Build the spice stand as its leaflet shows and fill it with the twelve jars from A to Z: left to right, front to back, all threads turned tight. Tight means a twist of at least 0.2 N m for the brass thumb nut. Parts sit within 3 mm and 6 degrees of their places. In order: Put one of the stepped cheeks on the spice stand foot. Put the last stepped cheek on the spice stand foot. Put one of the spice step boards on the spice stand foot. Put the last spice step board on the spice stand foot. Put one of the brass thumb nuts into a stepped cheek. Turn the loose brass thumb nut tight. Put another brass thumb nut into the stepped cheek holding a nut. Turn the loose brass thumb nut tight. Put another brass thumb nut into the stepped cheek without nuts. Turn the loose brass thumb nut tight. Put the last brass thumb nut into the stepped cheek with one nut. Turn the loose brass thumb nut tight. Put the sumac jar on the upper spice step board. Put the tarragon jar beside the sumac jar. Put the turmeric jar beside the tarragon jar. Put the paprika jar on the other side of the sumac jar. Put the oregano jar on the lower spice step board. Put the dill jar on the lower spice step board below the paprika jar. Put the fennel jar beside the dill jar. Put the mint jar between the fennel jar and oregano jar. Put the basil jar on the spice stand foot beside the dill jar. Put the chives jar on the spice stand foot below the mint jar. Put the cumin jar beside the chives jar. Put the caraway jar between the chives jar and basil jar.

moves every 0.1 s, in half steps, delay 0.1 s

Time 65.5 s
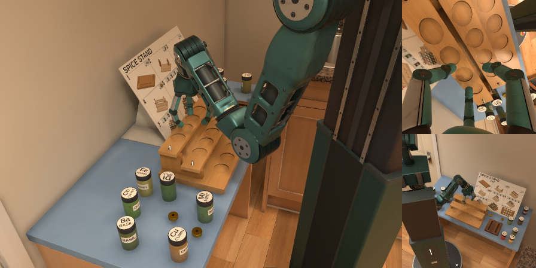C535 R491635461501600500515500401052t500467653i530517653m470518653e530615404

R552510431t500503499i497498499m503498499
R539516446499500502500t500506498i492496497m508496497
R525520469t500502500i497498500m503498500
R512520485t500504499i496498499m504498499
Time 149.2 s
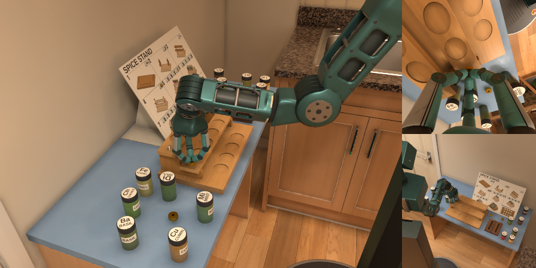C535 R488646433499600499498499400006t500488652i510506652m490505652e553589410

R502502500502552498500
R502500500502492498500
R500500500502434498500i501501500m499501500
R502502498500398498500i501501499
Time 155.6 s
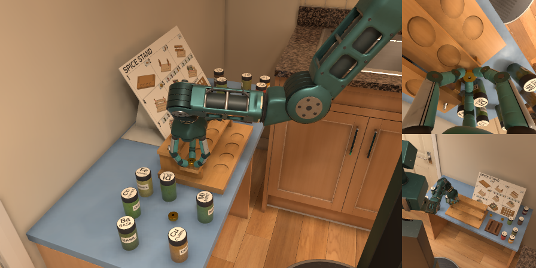C535 R488650433500600500491500400018t500483652i515509652m485509652e552589410

Rt500512494i484490491m516491491
Rt500501500i499500500m501500500
Rt500499500i501500500m499500500
R500498498500498500500t500499500i501501500m499501500
R500500500t500499499i501501499m499501499
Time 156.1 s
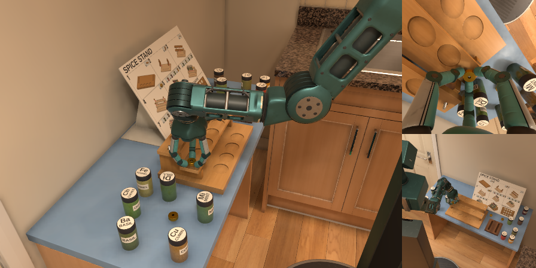C535 R488650433500600500491500400023t500480653i518510653m483510653e552589410

R500500500500496500500t500498499i502501499m498501499
R500500500500484500500t500498499
R500500500500472500500m498501500
R502500500500466500500t500499500i501501500
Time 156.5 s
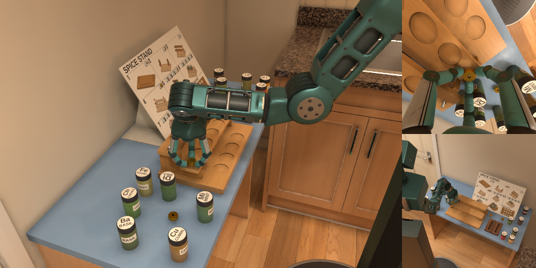C535 R488650433500600500502500400027t500478652i519511652m482511652e554590409

R502500500500466500500t500499501m498501501
R500500500500464500500t500499501
R500500500500464500500
R500500500500464500500
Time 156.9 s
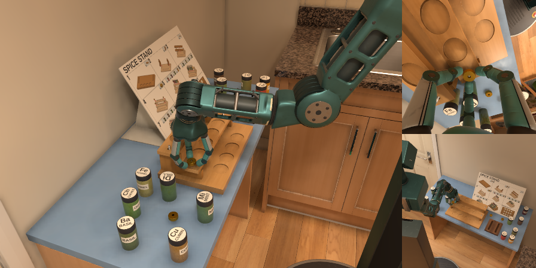C535 R488650433500600500527500404029t500477652i520511652m480512652e558592409

R500500500500468500500
R500500500500480500500
hold
hold
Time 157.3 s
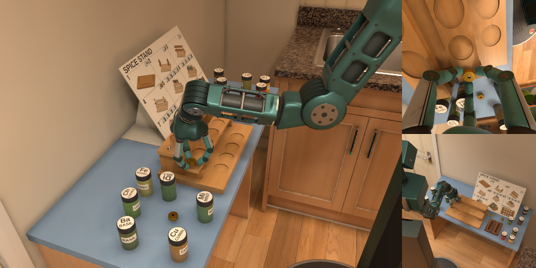C535 R488649433501600500541500409030t500477652i520512652m480512653e561593410

hold
hold
hold
R502502500
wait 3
Rt500505500i497498501m504497500
hold
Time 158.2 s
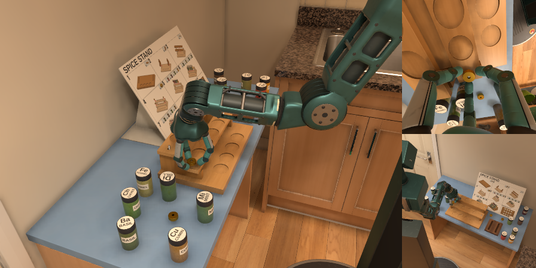C535 R488650433500600500541500409029t500477652i520511652m480512653e561593410

R500500502t500505500i496498500m505497500
Rt500501500i495497500m500500499
Rt500505498i494497497m506496497
R500502500500504500500t500514493i482490490m518490490
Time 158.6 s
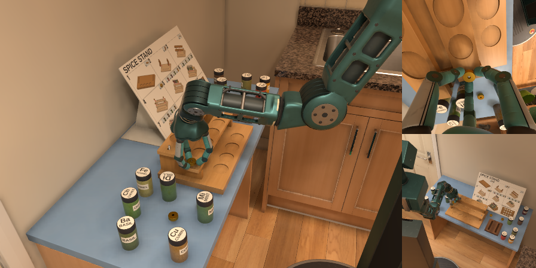C535 R488650433501600500541500409023t500481653i517510653m482510653e561593410

R500502500500514500500t500522488i473485482m528484482
R500500500500526500500t500518491i479487487m522487487
R498500500500534500500
R498500500500536500500
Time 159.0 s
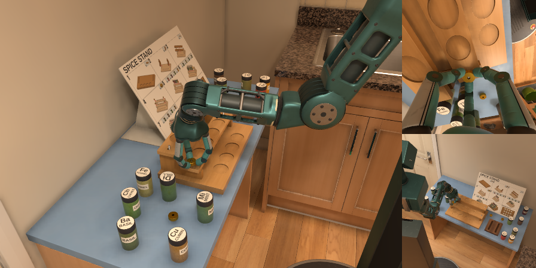C535 R488650433500600500532500405019t500483652i515509652m484509652e560592410

R500500500500536500500t500518491i478487486m523487486
R498500500500538500500t500521489i475485483m526485483
R498500500500538500500
R498500500500534500500t500522488i474485482m527484482
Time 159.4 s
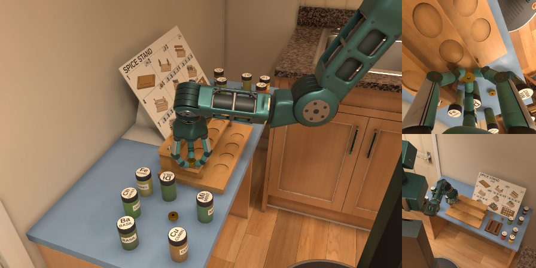C535 R488650433500600500503500400018t500483652i515509652m484509652e554590410

R498498500502522500500t500524486i471483479m529483479
hold
hold
Ri472483479m529483479
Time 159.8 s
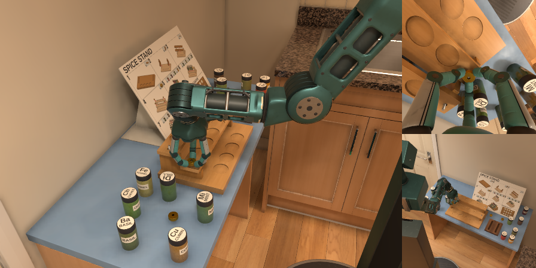C535 R488650433500600501490501400018t500483652i515509652m484509652e552589410

Rt500518490i478487485m523486485
Rt500506497i492495496m508495496
Rt500499500i501500500m499500500
R500500500498498500500t500499500
Rt500499500i501501500m499501500
R500500500500498500500t500498500i501501500m498501500
R500500500500496500500t500497499i502501499m498501499
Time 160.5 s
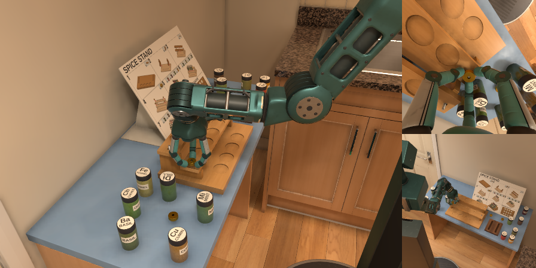C535 R488650433500600500491500400023t500481652i517510652m482510652e552589410

R500500500500484500500
R500502500500472500500t500499500
R502500500500466500500
R502500500500466500500t500500501i501500501m499500501
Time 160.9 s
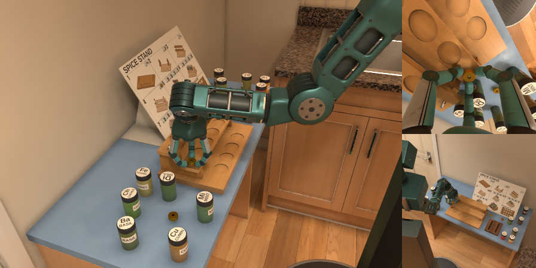C535 R488650433500600500505500400027t500478652i519511651m481511651e555590409

R500500500500464500500t500499501
R500502500500464500500
R500500500500464500500t500499500i501500500
R500500500500468500500t500499500
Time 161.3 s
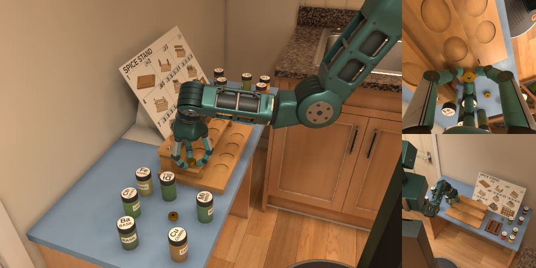C535 R488650433500600500530500405029t500477653i520511652m480512652e559592410

R500500500500480500500
R500500500500492502500
hold
R500500500500500500500
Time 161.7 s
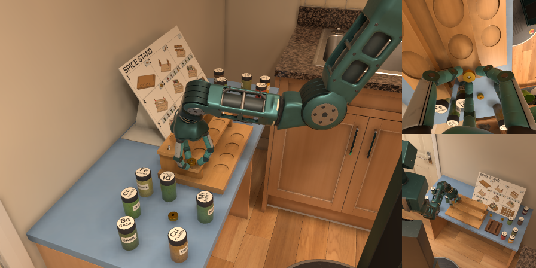C535 R488650433500600501542500409030t500477652i520512652m480512652e561593410

R500500500t500503500i498499500m502499500
Rt500505500i496498500m504498500
Rt500505500
Rt500505500i496498500m504498500
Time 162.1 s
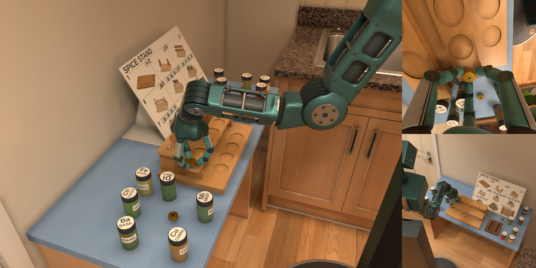C535 R488650433500600500542500409025t500480653i518511652m482510652e561593410

R500500500500502500500t500501500i496498500m500500499
Rt500502499i499499499m502499499
R500502500500504500500t500511495i488493493m514492493
R498502500500514500500t500518491i479488487m523487487
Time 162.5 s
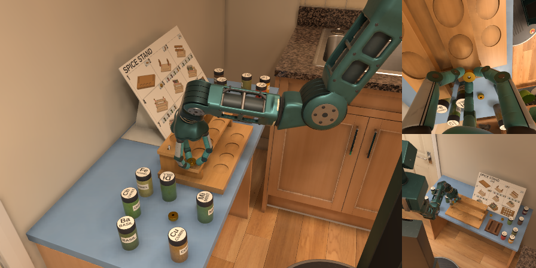C535 R488650433500600500541500409022t500481653i517510653m482510652e561593410

R500500500500526500500t500518490i478488486m523487486
R500500500500534500500t500517491
R500500500500536500500m521488487
R500498500500536500500
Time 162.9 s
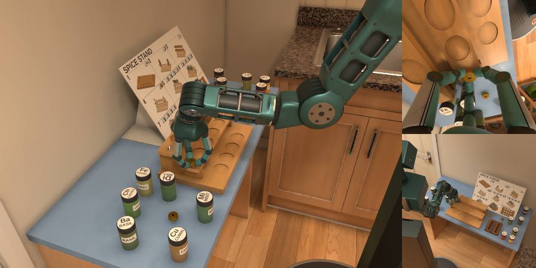C535 R488650433500600500523500403018t500484652i516509652m484509652e557591409

R500498500500536500500
R500500500500536500500
R500498500500534500500
R500498500500522500500
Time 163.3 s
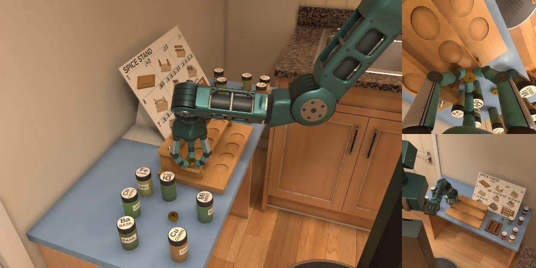C535 R488650433500600500498500400018t500484652i516509652m484509652e553589410

hold
R498498498500502500500
hold
hold
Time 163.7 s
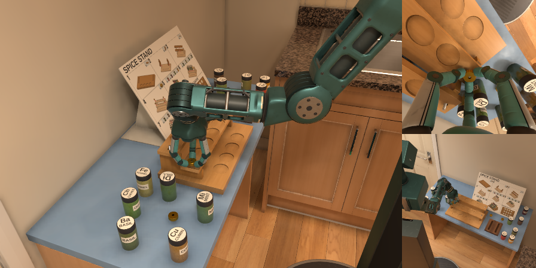C535 R488650433500600500491500400018t500484652i516509652m484509652e552589410

R500500500
hold
Rt500508496i488493494m511494494
Rt500499500i499500500m501500500
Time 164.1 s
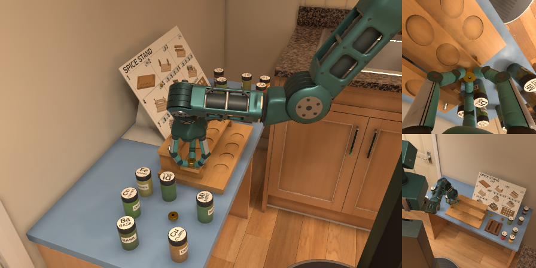C535 R488650433500600500491500400019t500483652i516509652m484509652e552589410

R500500500500498500500i501500500m499500500
R500500500t500499500i501501500m499501500
R500496500500496500500t500499500i502501500m499501500
R500488500500490500500t500498500i502501500m498501500
R500482500500480500500t500498499
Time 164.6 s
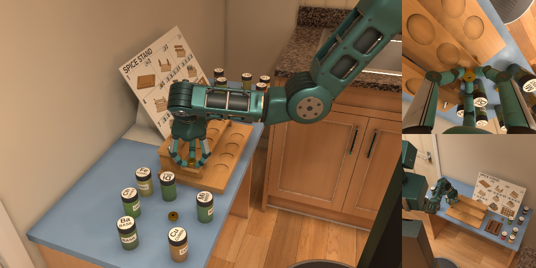C535 R488649433500600500493500400024t500481652i518511652m482510652e552589410

R500480500500470500500
R502486500500472500500t500498500
R502494500500484500500t500498501m499501500
Rt500498501i501500500
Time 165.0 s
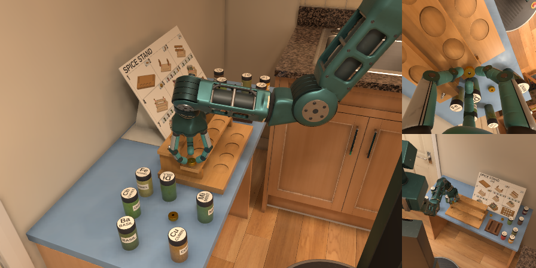C535 R488646433500600500511500401027t500478652i519511652m481511652e555591409

hold
hold
Rt500511500i493496501m507496501
hold
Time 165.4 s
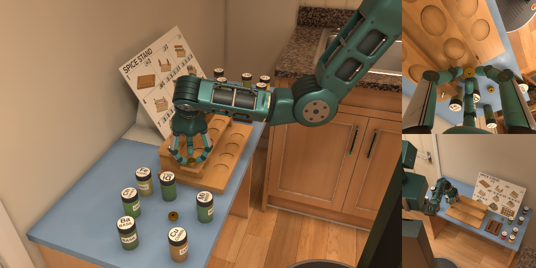C535 R488646433500600500512500401027t500479653i519511653m481511653e556591409

Ri493496500m507496500
Ri494497499m505497499
hold
hold
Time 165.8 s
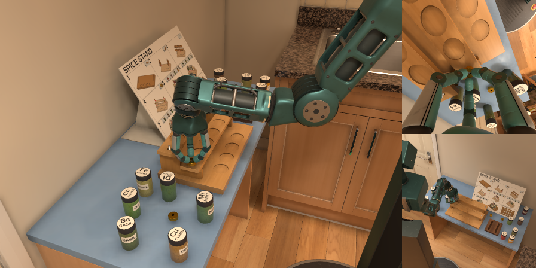C535 R488646433500600500511500401010t500488652i512507653m488507653e556591409

hold
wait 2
R500500500500486500500
R500500500500468500500
R500500500500438498500
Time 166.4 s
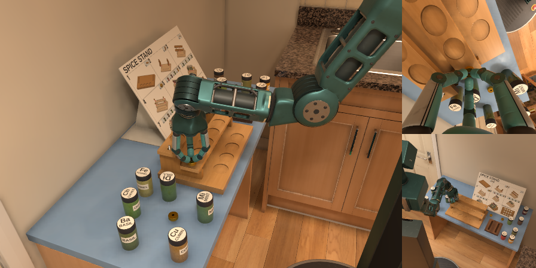C535 R488646433500600500518500402008t500488652i510506652m489506652e558592409

R500500500500410498500
R502500500500394500500
R502502502498400502500
R500508502500436502500
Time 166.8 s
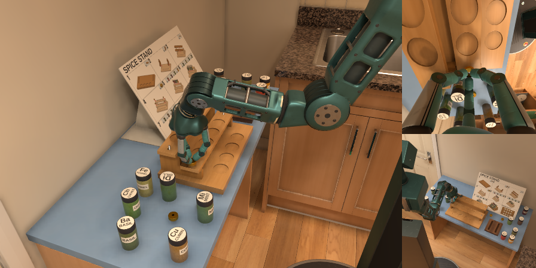C535 R488646433501600500572500431008t500488652i510506652m489506652e566595411

R498516500500482502500
R500518500500540500500m501499500
R500518500498588498500m501499501
R500516500500614498500i501501501
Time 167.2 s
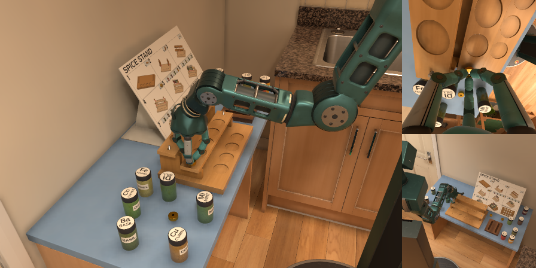C535 R488646433499600500572500431007t500488652i510506652m489506652e564594410

R500516500502622498500i502501502m501499502
R500516500502622498500i503501503
R502514502502614498500
R502506502502574498500
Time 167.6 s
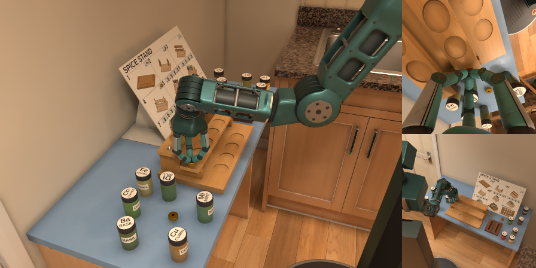C535 R488646433499600499509499400005t500488652i510506652m492505652e555590410

R502500500502524496500
R502498500502462498500
R502498500500414498500i502501499m496502499
R506500499500390500500m493504500
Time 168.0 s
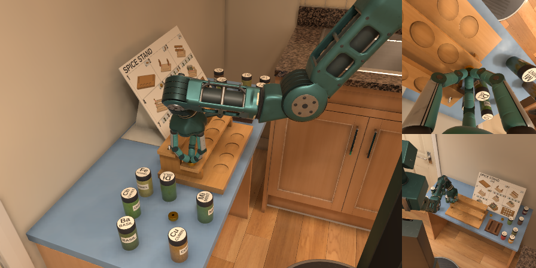C535 R487646433500600500488500401006t500488652i510506653m491505653e551588410

R504500502500384500500i502501498m497502499
R502500502500382502500i500500499m500500499
R498500504500390502500i499500500m503499499
R498510502502428502500i499499501m502499500
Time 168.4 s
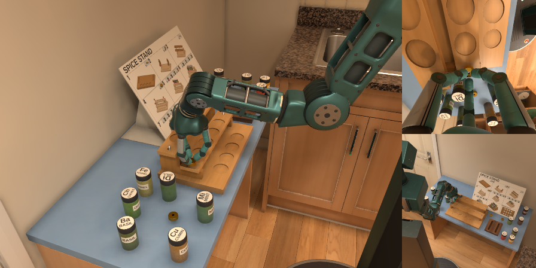C535 R488646433501600499563499422010t500488652i512507651m487507652e564594410

R500518502502478502500
R502516500500540500500
R504516500498590498500m501500501
R500516500500616498500i500500502m501500502
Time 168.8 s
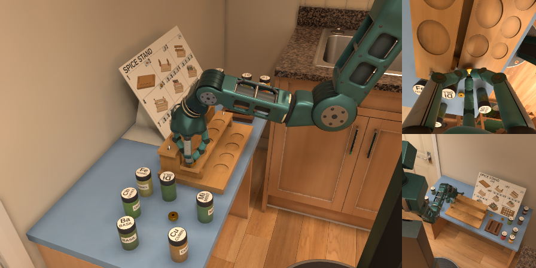C535 R488647433500600500572500431007t500488652i510506651m490506652e564594410

R500516500502620498500m502499502
R500516500502620498500i502501503
R500514502502614498500i505503504m498501503
R500506502502576498500i508505504m494503503
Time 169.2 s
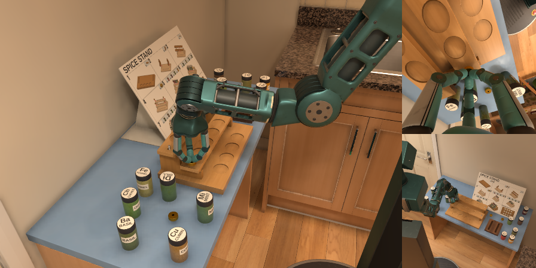C535 R488647433499600499499499400003t500487653i507504652m493504652e552589410

R500498502
R500496500502508498500i505503501m493504501
R502498500i506503500m493504500
Ri504502499
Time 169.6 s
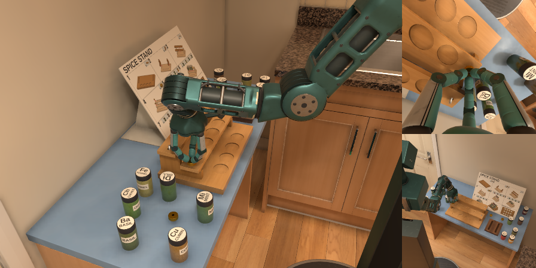C535 R488646433500600500476500403010t500488652i512507653m488507653e550587410

Ri500500499m501500499
Ri498499500m503498500
Ri497498500m504498500
R498500502
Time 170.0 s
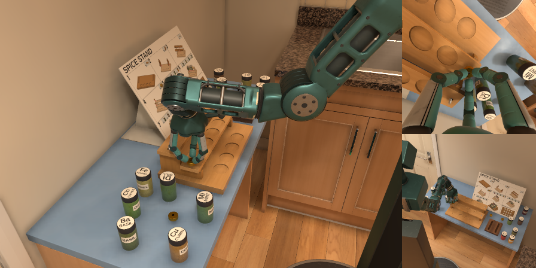C535 R488646433500600500476500403011t500488652i513507653m487507653e549587410

Ri498499500
R500500502
hold
hold
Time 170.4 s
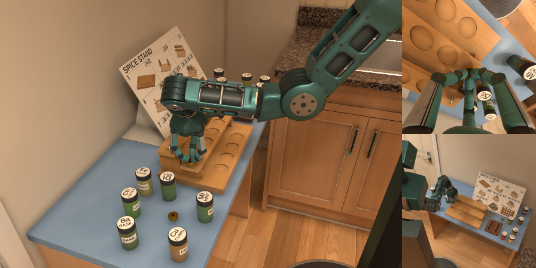C535 R488646433500600500476500403008t500488652i511506653m489506653e549587410

R500500500
R500500500500494500500t500494500i505503500m495503500
R500500500500480500500t500489500i510506500m491505500
R500500500500460500500m491505500
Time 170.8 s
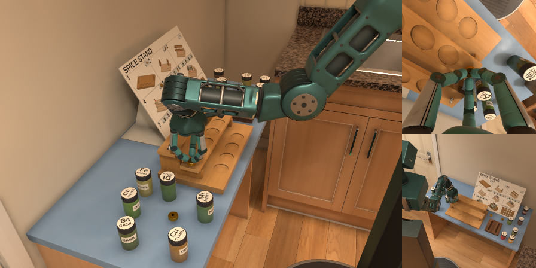C535 R488646434500600500481500402017t500483652i514508652m486508652e550588410

R500500500500440500500
R502500500500428500500
R500500500500422500500t500499500
R500502500500438500500
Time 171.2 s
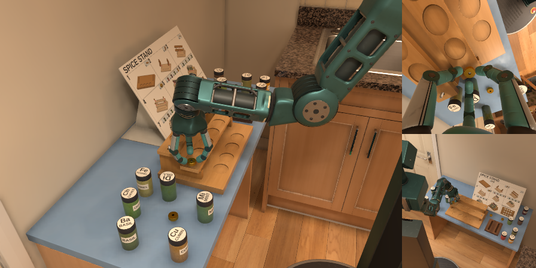C535 R488646434501600500529500404030t500477652i520512653m480512653e558592410

R500510500500468500500
R500516500
R500520500
R500516500
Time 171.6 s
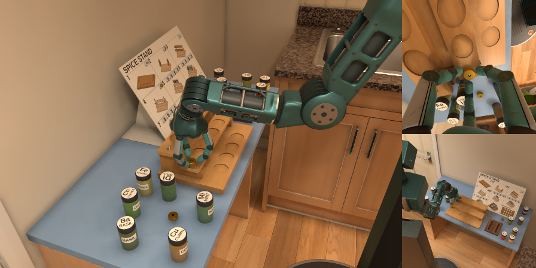C535 R488649434501600501542500409030t500477652i521512653m480512653e560593410

hold
hold
R500502500
hold
hold
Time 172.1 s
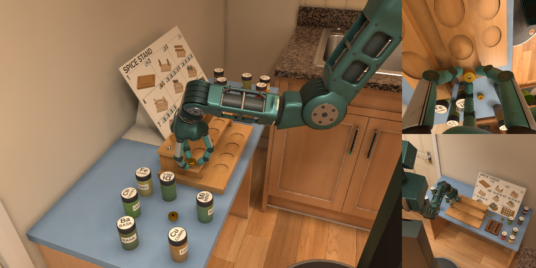C535 R488650434501600501542500409030t500477652i520512653m480512653e561593410

Rt500502500i497498500m503498500
Rt500505500i495497500m505497500
hold
R498500500500502500500t500505500i495497500m501500500
Rt500501500i498499499m503498499
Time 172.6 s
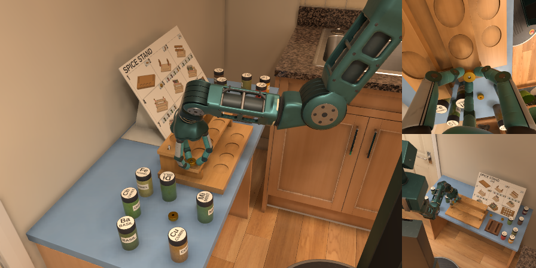C535 R488650433501600500541500409023t500481653i517510653m482510654e561593410

R498502500500504500500t500509495i487493493m515492492
R498502500500514502500t500518490i476486484m526485483
R500500500500526502500t500518490i476486484m527485483
R498500502500534500500t500519490i475486484m528484481
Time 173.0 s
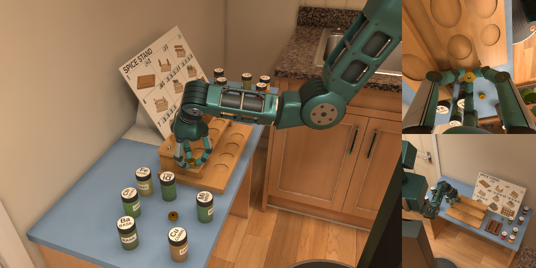C535 R488650433500600500533500406021t500482652i515509652m482510653e560592410

R496500502500538500500t500521488i474485482m531482478
R496500502502540500500t500524486i473485480m533481475
R496500502502540500500i474486481m534480475
R494500505504540498500i476487483
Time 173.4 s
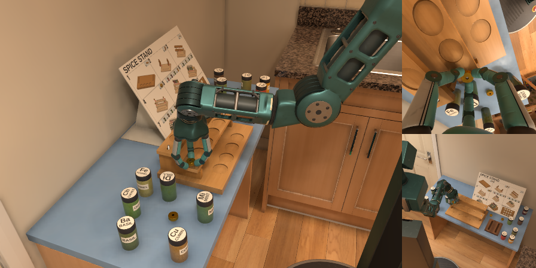C535 R489650433499600499509499400020t500481652i511506650m480511654e556591410

R496500504504540498500i478488484m535479475
R497500506502528498500
R499500506502514498500i480490486m534478474
R499500508i481490487m534478474
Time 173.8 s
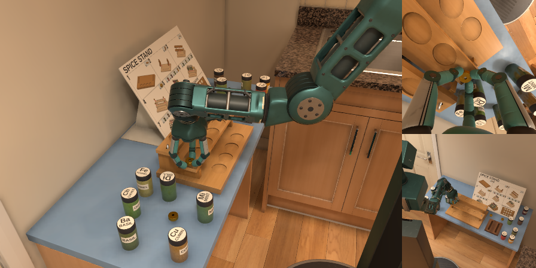C535 R488650433500600499493499400020t500478653i509505650m481511654e552589410

Rt499528485i482490487m533478474
Rt499522490i486493491m526482483
Rt500508497i495497497m510493495
R499500508502504500500t500499500i501500500m499500500
Rt500499500m499501500
Rt500498500i501501500m498501500
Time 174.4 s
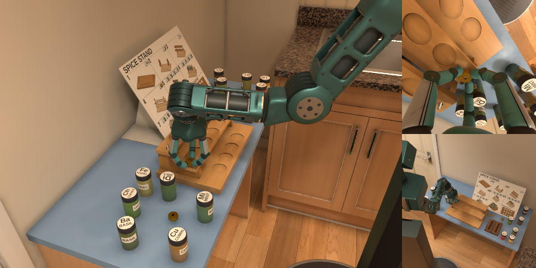C535 R488650433500600500493500400023t500477653i511506650m480512654e552589410

R498502504502502500500t500497500i501501500m499501500
R500502504502498500500i500500499m499500499
R500500502500486500500i500500499
R500500502500472500500t500498500
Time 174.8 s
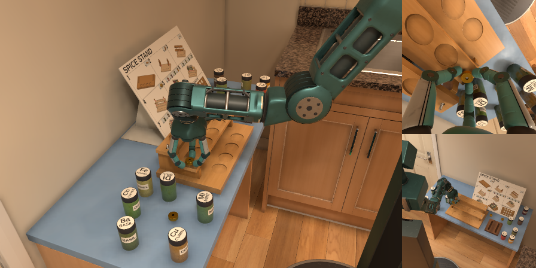C535 R488650433500600500496500400028t500475653i513508650m477513654e553589410

R500500502500466500500
R500500500500464500500t500501500i499499499
R500500500500464500500
R500500500500464500500t500502500
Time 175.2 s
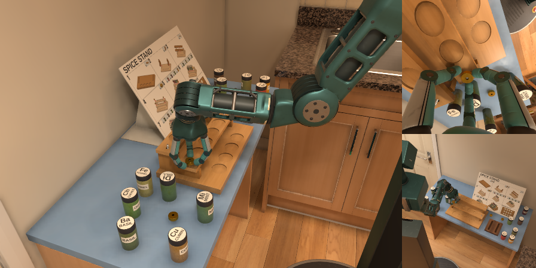C535 R488650434500600500521500402028t500475653i513508650m477513653e557591410

R500500500500466500500t500502500
R500500500500468500500t500501500
R500500500500478500500
Ri499500500
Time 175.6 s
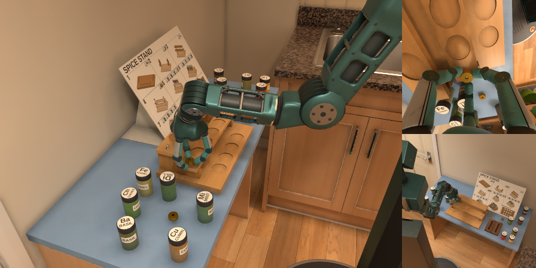C535 R488650434501600501541500409027t500476653i513508650m477513653e560593410

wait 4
R500500498
hold
hold
hold
R498500500i500500503m506496499
R496500502
